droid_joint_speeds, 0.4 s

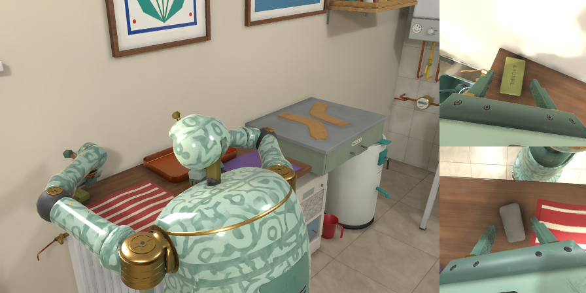R joints 108 47 -75 130 -120 133 20, 385 -183 37, -14 -5 -99, -30 95 -1, 74. L joints 115 18 -96 70 92 -88 93, 746 124 41, 56 10 -82, 18 -98 1, 78. Torso joints 173. Base. Camera -530 599 789, 67 -61 -42, -68 -73 -2

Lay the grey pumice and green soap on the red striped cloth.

[-0.09, 0.02, -0.03, 0.05, -0.06, -0.07, 0.06, 0.33, -0.08, -0.04, 0.00, -0.14, -0.08, 0.10, -0.10, 0.29, 0.000, 0.000, 0.000, 0.000]
